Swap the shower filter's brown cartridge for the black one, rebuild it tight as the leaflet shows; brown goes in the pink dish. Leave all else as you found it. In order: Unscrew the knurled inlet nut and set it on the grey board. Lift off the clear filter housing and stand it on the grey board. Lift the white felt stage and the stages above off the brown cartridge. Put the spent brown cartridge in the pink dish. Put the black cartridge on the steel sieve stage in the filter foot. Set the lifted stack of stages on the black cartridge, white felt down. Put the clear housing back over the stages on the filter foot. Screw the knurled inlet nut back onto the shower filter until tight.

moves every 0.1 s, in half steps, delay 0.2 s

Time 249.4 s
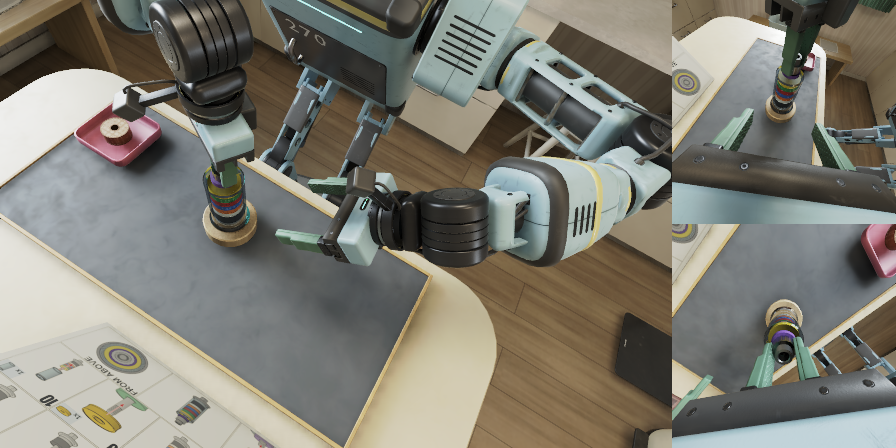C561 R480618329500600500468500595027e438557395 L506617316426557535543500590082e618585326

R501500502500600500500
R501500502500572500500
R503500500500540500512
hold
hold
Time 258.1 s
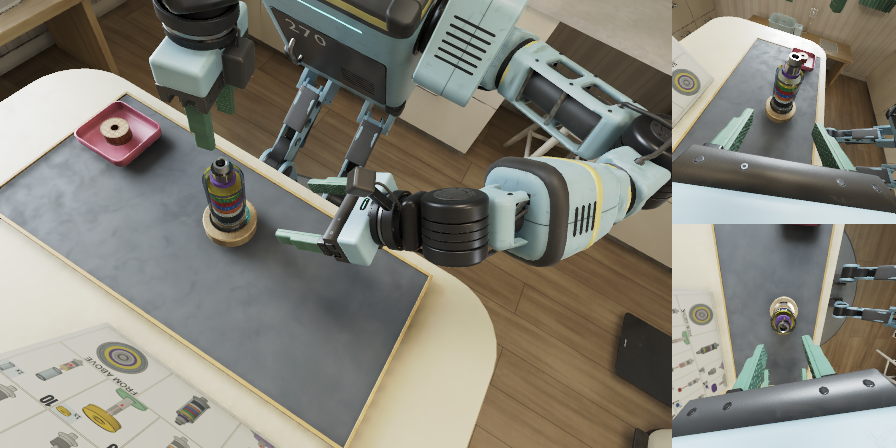C561 R480594329500600500526500597050e445549398 L506617316426557535543500590082e618585326

hold
hold
hold
hold
hold
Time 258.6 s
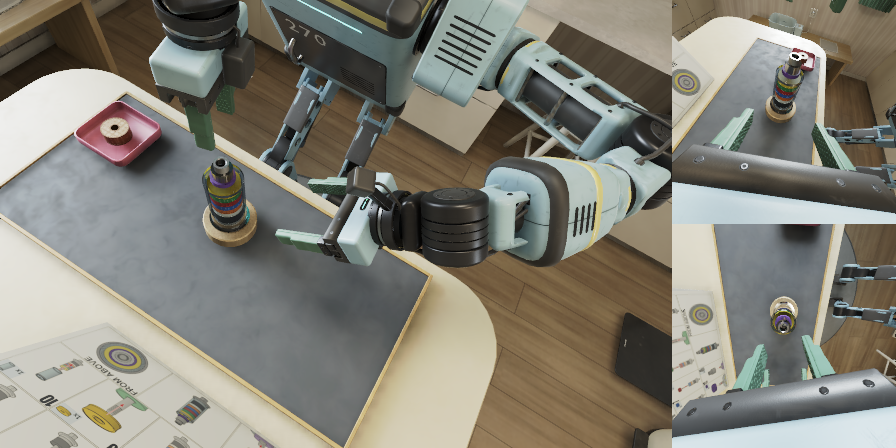C561 R480594329500600500526500597050e445549398 L506617316426557535543500590082e618585326

done
